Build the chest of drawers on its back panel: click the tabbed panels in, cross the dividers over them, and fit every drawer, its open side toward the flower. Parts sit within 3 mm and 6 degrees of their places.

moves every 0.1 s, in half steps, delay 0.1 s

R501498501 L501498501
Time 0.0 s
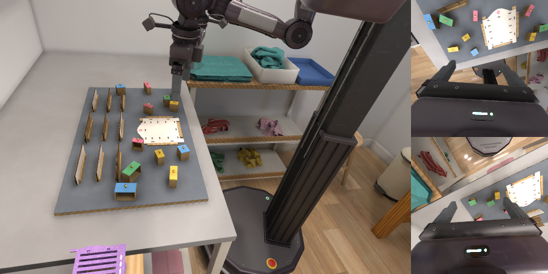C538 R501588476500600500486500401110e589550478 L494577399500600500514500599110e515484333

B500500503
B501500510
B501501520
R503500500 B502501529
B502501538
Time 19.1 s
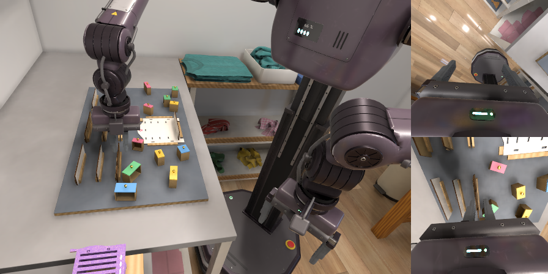C538 R457618376500600501597500523018e467516441 L560612317500600500426500567110e626519296

R500498503
hold
hold
hold
hold
hold
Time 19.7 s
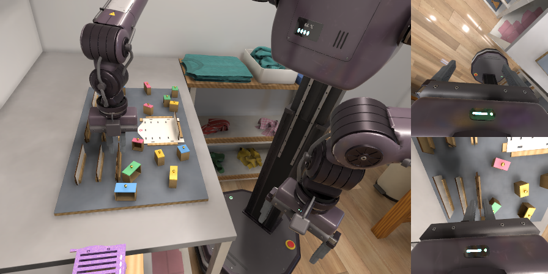C538 R456618375500600500597500523018e467516441 L560612317500600500426500567110e626519296

hold
hold
hold
R500500503
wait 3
R501506501
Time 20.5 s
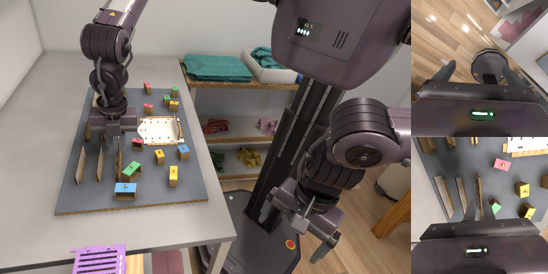C538 R456618375500600500597500523018e467516441 L560612317500600500426500567110e626519296

R501516501
R503530503
R502538504
R500532503
R501520501499500499482
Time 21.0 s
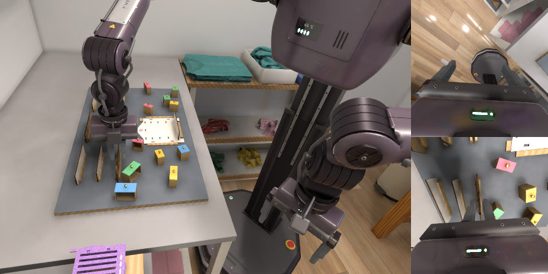C538 R456626375500600500597500523018e467520439 L560612317500600500426500567110e626519296

R501510501
hold
hold
hold
hold
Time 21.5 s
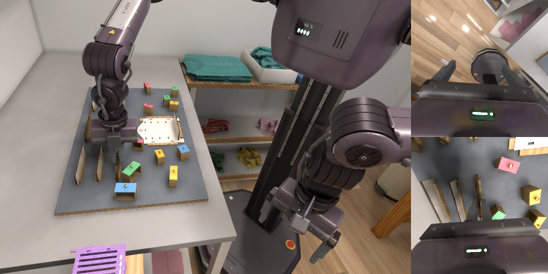C538 R455628375500600500597500523003e468520439 L560612317500600500426500567110e626519296

hold
hold
hold
R501474501
R501448501
R501430501
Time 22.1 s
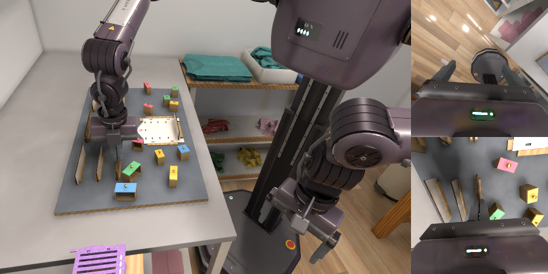C538 R455622375500600500597500523002e467518441 L560612317500600500426500567110e626519296

R504428504e496468510
R509452514e496476510
R519482530
R533496556
R546498581
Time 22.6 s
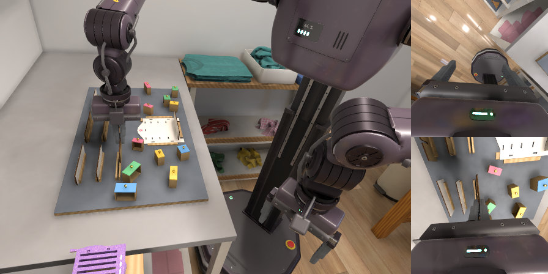C538 R459612382500600500597500523002e467513450 L560612316500600500426500567110e626519296

R557500601
R566500612
R568498616e530494604
R566498612
R558500597
